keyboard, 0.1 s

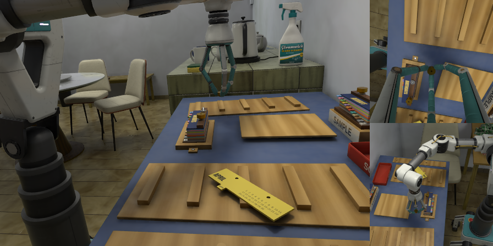R 100 184 817, 0 100 0, 90 0 -43, 18, tips 0 -15 198, 14 6 199, -13 8 199. Camera 1084, -3 32 95, 100 8 0

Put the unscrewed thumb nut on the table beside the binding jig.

> d1 f7 w1 e9 x15
